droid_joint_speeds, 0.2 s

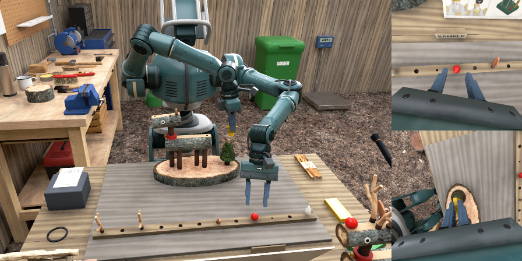R joints 133 -11 -117 82 -37 62 161, 375 145 1062, 0 14 -99, 100 1 0, 7. L joints 92 30 -100 72 -98 60 -150, 646 164 935, 40 -11 -91, -27 -96 0, 42. Torso joints 386. Base. Camera 1350 -120 1556, -88 12 -46, 13 99 1

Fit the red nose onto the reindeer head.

[0.00, 0.06, -0.05, 0.10, -0.02, -0.07, 0.03, 1.00, -0.07, -0.08, -0.01, -0.13, -0.02, -0.06, -0.03, 0.62, 0.000, 0.000, 0.000, 0.00]
